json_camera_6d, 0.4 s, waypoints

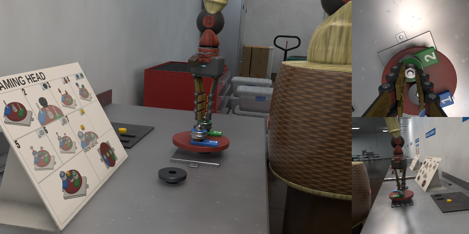R 89 -10 1171, -5 97 23, 84 16 -52, 16. Camera 373, 5 -97 -23
{"arm": {"position": [0.089, -0.010, 1.171], "rotation": [0.538, -0.170, 0.826, 0.842, 0.161, -0.515], "gripper": 0.016}}

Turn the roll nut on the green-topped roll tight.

{"arm": {"position": [0.086, -0.011, 1.174], "rotation": [0.994, 0.032, 0.103, 0.092, 0.237, -0.967], "gripper": 0.026}}
